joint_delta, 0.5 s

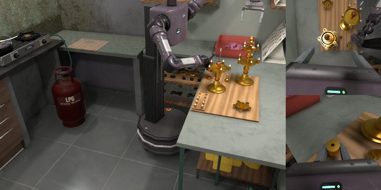R joints 46 28 -92 104 -9 -27 -125, 403 154 839, 35 75 -57, 91 -42 0, 34. L joints 143 28 -135 71 -73 62 -130, 570 207 1235, 6 -35 -93, -99 -17 0, 110. Torso joints 736. Base. Camera 1108 -1688 1763, -54 67 -51, 79 61 -4

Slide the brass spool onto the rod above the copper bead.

R575611593704347398684466 L500499499499499501499500
